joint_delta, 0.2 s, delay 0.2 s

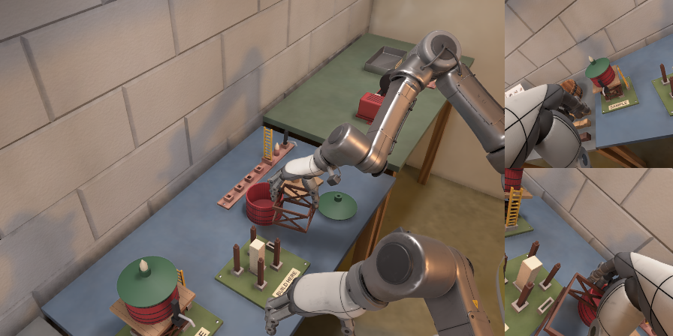R joints 122 58 -112 120 75 -62 100, 649 -122 183, 0 0 -100, 99 -15 0, 92, tips 10 -4 134, 25 104 135, 6 105 135, -11 105 131. L joints 87 85 -46 124 90 -92 61, 556 302 330, 0 0 -100, -100 0 0, 104, tips 9 10 133, 25 -112 135, 6 -113 135, -11 -113 131. Torso joints 516. Base. Camera 558 683 969, 19 -74 -64, -97 -24 -1

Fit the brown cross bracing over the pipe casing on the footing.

R522367531338603447506485t500512501i500494501m500498500r500498500 L501500500499501499499500 T499 B500500500
